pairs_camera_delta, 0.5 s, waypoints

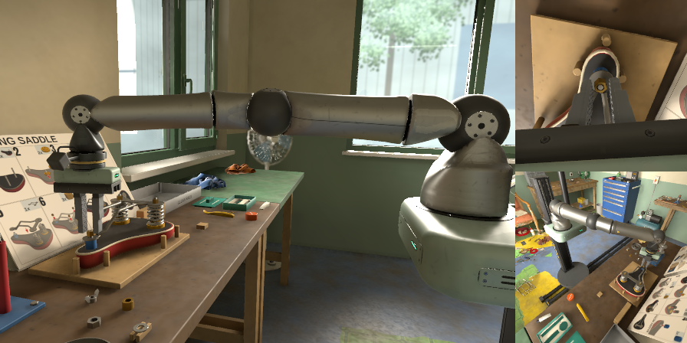R -339 111 671, -3 99 15, -100 -3 -3, 18. Base. Camera 313, 3 -99 -15

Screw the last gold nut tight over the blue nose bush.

position x=+0 y=+0 z=+0 rotation rx=+2.0 ry=-62.1 rz=-9.1 | base forward=+0 left=+0 turn_left=+0.0
